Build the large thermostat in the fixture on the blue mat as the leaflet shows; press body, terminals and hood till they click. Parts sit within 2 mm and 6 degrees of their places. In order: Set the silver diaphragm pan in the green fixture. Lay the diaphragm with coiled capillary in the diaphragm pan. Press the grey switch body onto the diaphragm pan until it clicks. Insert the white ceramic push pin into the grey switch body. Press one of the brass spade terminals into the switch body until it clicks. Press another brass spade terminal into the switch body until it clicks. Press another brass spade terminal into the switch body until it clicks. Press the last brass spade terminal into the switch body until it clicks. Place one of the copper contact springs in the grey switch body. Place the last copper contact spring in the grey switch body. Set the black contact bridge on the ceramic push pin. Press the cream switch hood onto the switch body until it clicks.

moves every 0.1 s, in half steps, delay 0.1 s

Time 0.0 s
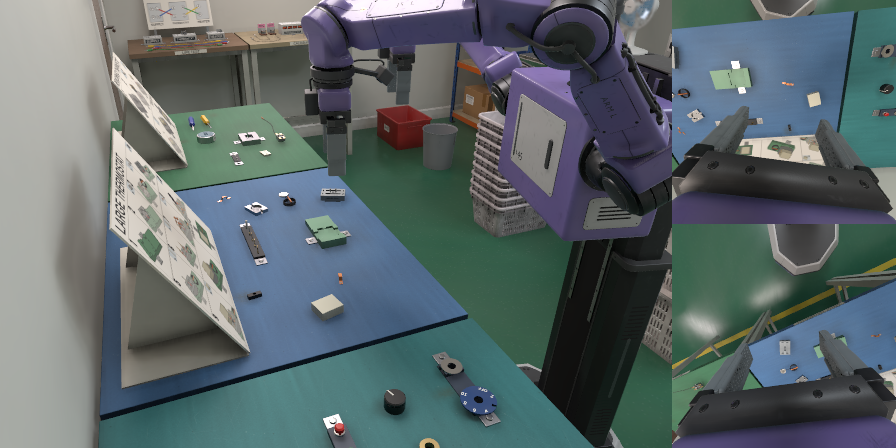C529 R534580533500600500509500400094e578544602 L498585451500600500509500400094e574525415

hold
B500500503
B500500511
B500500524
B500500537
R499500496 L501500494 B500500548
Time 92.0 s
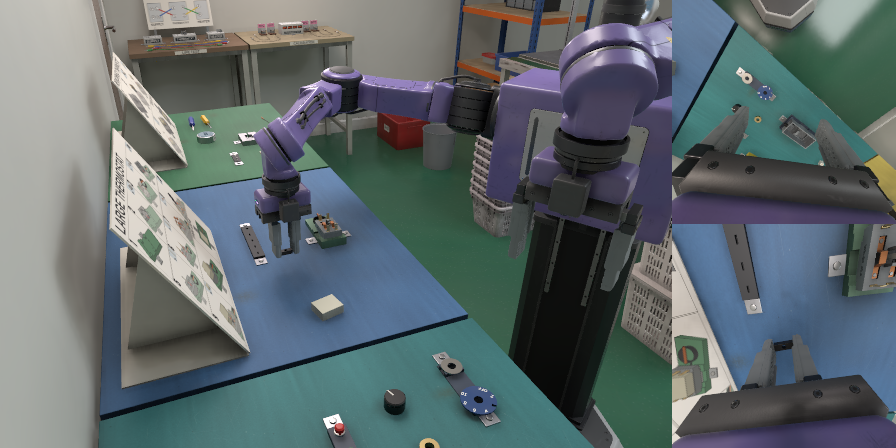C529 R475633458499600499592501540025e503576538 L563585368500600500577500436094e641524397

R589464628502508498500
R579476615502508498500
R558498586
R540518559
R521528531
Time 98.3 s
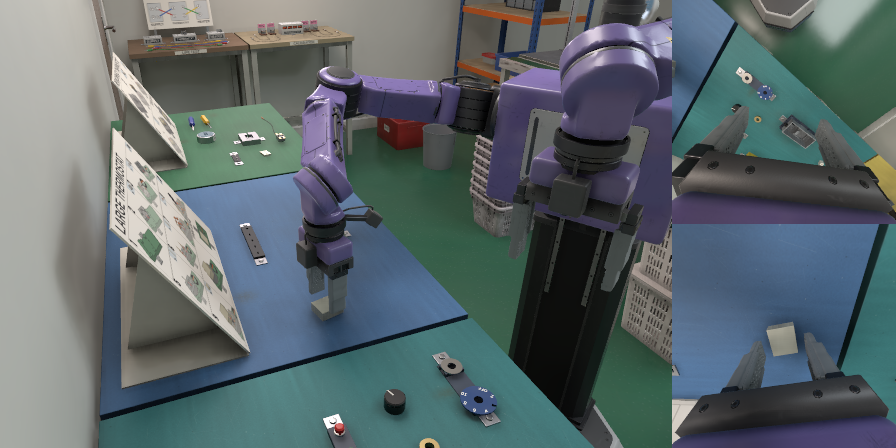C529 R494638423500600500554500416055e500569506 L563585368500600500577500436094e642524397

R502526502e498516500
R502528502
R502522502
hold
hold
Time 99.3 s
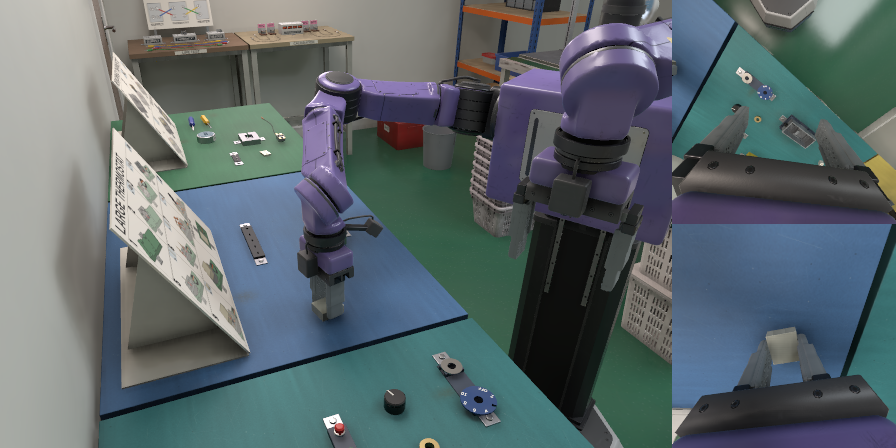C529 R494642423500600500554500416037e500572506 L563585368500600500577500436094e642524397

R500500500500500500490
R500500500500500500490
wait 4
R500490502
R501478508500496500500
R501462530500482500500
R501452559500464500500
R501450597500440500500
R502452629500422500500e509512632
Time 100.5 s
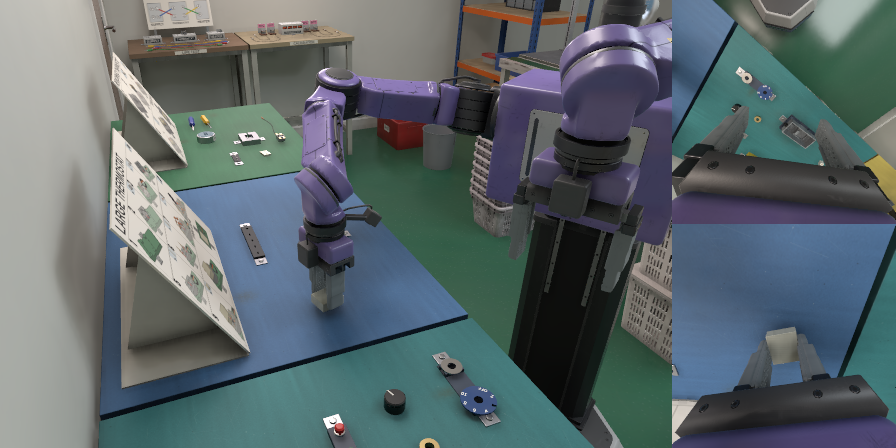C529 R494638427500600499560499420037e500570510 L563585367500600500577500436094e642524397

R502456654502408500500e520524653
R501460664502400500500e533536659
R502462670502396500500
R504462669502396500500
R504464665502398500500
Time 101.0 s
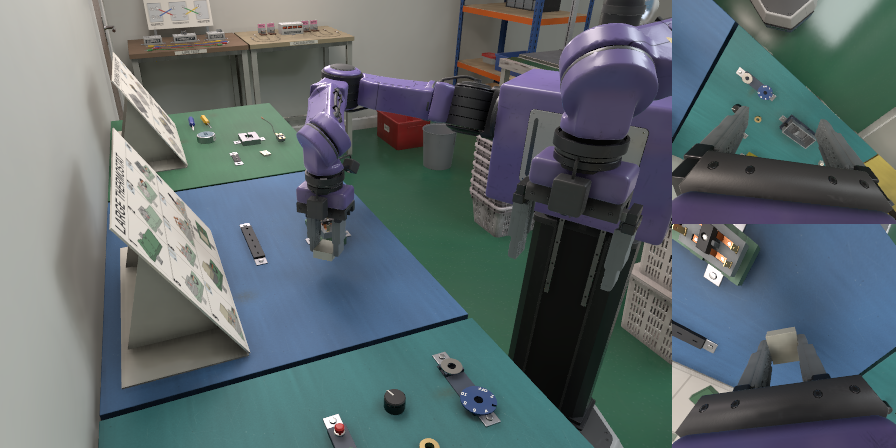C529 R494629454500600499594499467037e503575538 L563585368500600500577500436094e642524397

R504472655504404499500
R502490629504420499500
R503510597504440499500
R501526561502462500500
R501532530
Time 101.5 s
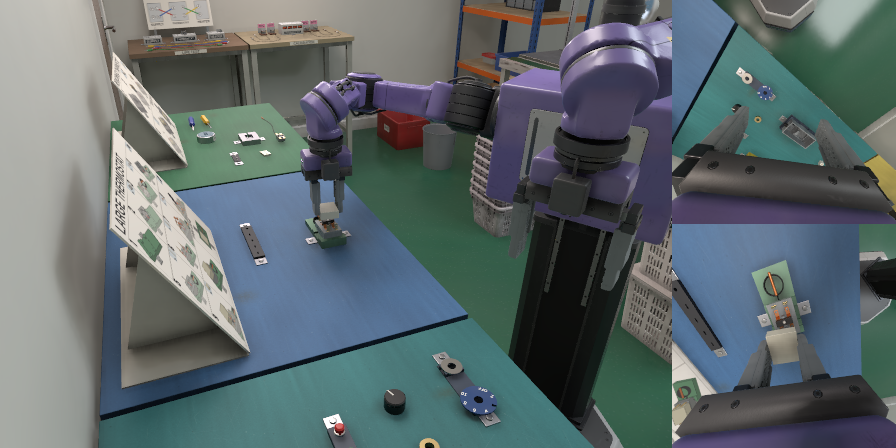C529 R494625483501600499597500526037e517584562 L563585368500600500577500436094e642524397

R500526512
hold
hold
R500502500
hold
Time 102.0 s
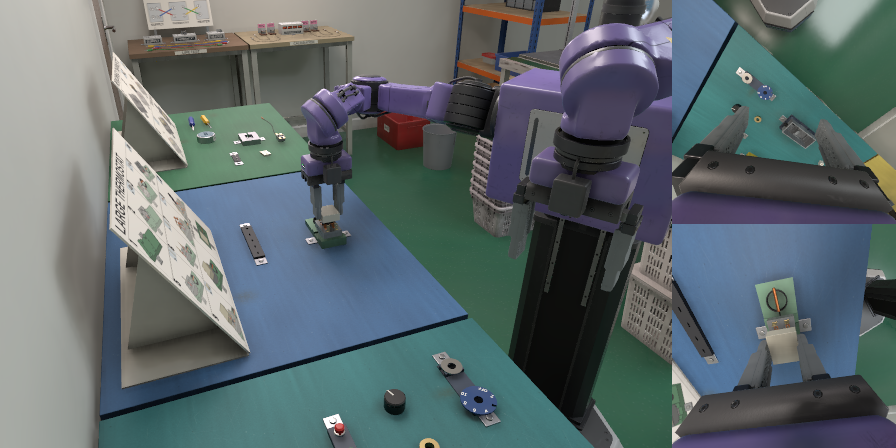C529 R494629486501600500594499534037e521586565 L563585368500600500577500436094e642524397

hold
R500504500
R500508502
R500514502
R500518502
R500518500
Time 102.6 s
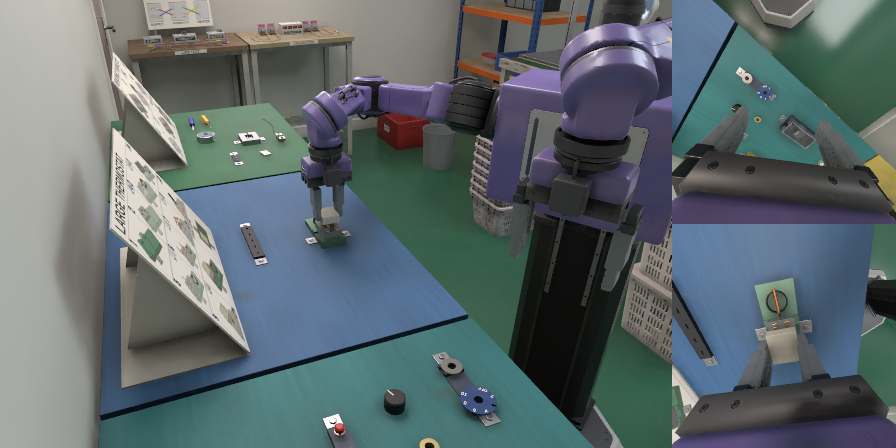C529 R494631487501600500594499534037e521587565 L563585368500600500577500436094e642524397

R500516500
hold
hold
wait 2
R500506500
R500512500
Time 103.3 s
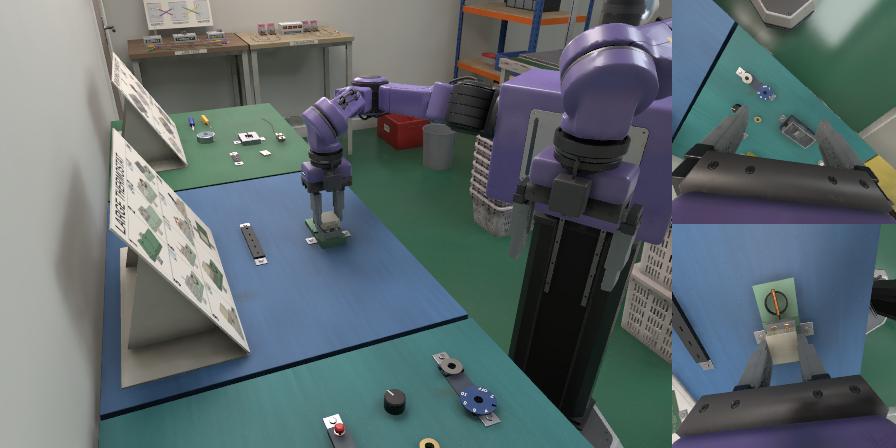C529 R494633487501600500594499534037e521587566 L563585368500600500577500436094e642524397

R500520500
R500524500
R500528500
R500530500
hold
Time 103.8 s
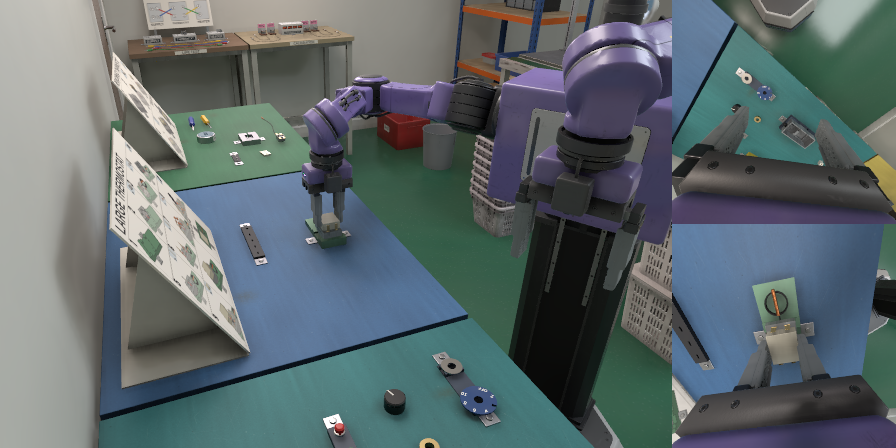C529 R494634487500600500594501534037e521587566 L564585368500600500577500436094e642524397

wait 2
R500516502
R500506502
R500502502
R500500500500500498510
R500500500500500500509
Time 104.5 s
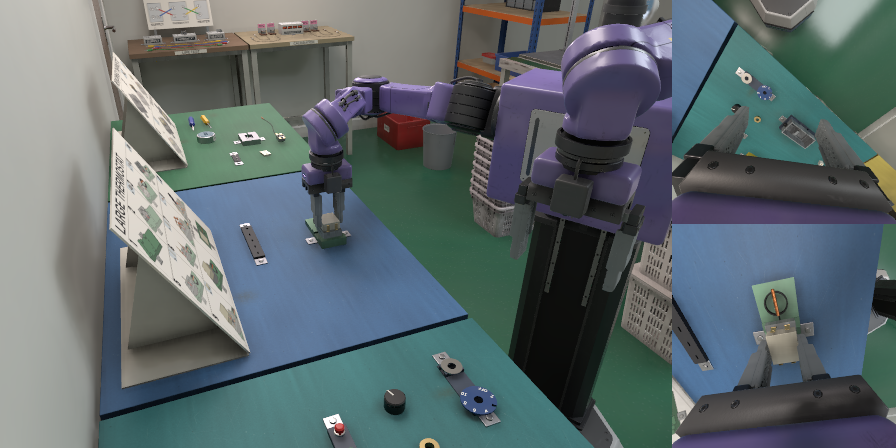C529 R494634487500600500594500534037e521587566 L563585368500600500577500436094e642524397

R500498500
hold
hold
hold
hold
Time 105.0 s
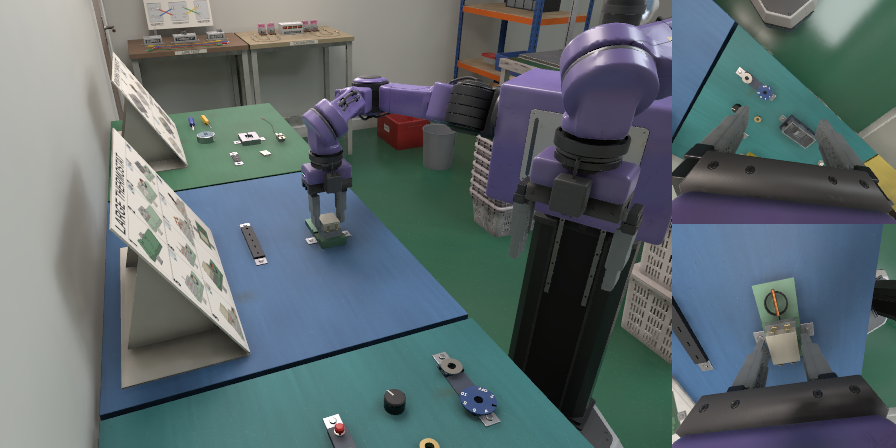C529 R494634487500600500594500534046e521587566 L563585368500600500577500436094e642524397

R500490500
R500476502
R493452507
R482430515
R468412527
R457404537
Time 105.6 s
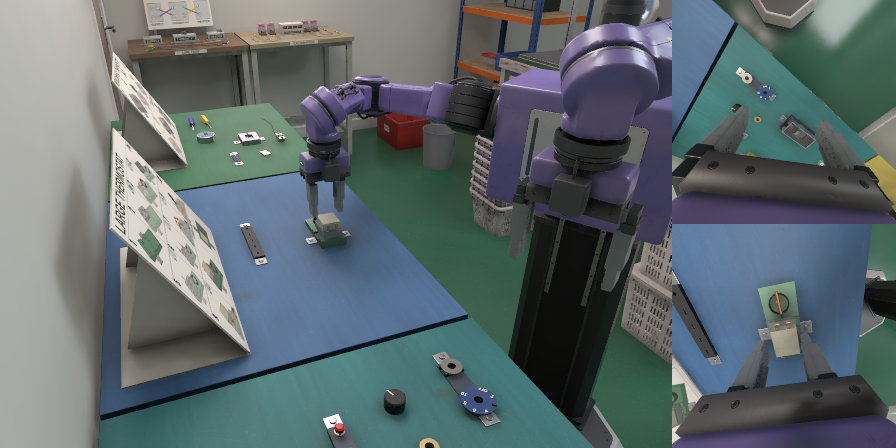C529 R493627488500600500594500534046e521587566 L563585368500600500577500436094e642524397

R457418537
R464438530
R478464518
hold
R496494503
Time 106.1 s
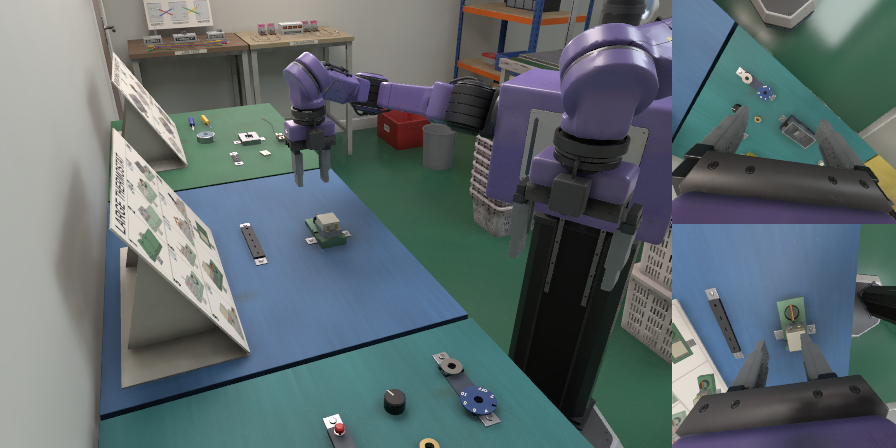C529 R486613494500600500594500535046e521585565 L563585368500600500577500436094e642524397

hold
hold
hold
hold
hold
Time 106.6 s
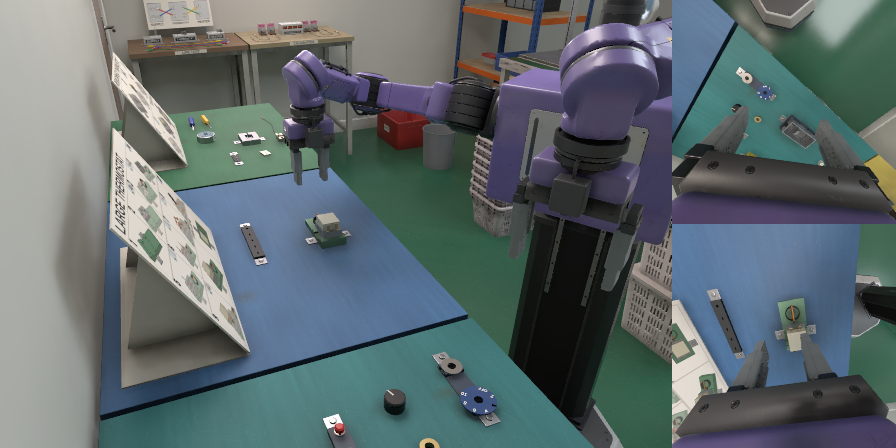C529 R485613494500600500594500534046e520585565 L563585368500600500577500436094e642524397

hold
hold
hold
hold
hold
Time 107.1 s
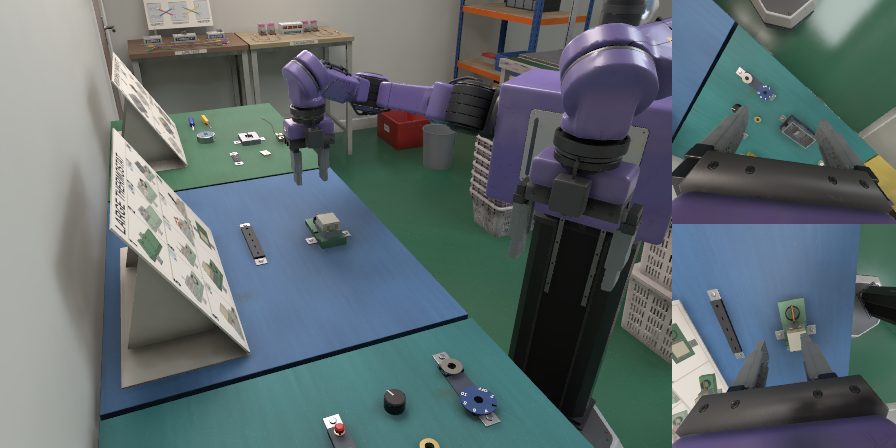C529 R485613494500600500594500534046e520585565 L563585368500600500577500436094e642524397

done
